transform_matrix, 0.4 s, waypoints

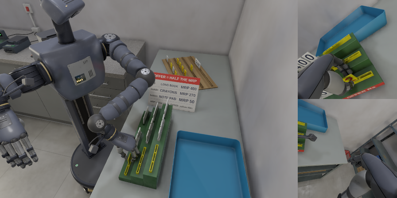R 369 -360 1155, 0 0 -100, 98 -17 0, 96, tips 15 -12 123, 21 106 124, 4 106 125, -13 107 122, -28 104 102. L 526 -91 926, 8 1 -100, -83 -55 -7, 16, tips 15 -32 125, 24 -62 125, 7 -62 125, -10 -41 65, -22 -40 59. Base. Camera 884 -344 1641, -51 55 -66, 74 67 -1
right matrix: 0.175 0.985 0.002 0.369 0.985 -0.175 -0.001 -0.360 -0.001 0.002 -1.000 1.155; gripper: 0.096; thumb: 0.015 -0.012 0.123; index: 0.021 0.106 0.124; middle: 0.004 0.106 0.125; ring: -0.013 0.107 0.122; little: -0.028 0.104 0.102
left matrix: 0.546 -0.834 0.080 0.526 -0.837 -0.547 0.010 -0.091 0.035 -0.072 -0.997 0.926; gripper: 0.016; thumb: 0.015 -0.032 0.125; index: 0.024 -0.062 0.125; middle: 0.007 -0.062 0.125; ring: -0.010 -0.041 0.065; little: -0.022 -0.040 0.059
base: 0.000 0.000 0.000

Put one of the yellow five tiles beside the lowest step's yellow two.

left matrix: 0.565 -0.820 0.086 0.523 -0.824 -0.567 0.003 -0.071 0.046 -0.072 -0.996 1.009; gripper: 0.015; thumb: 0.015 -0.031 0.124; index: 0.024 -0.063 0.125; ring: -0.010 -0.041 0.066; little: -0.021 -0.039 0.060
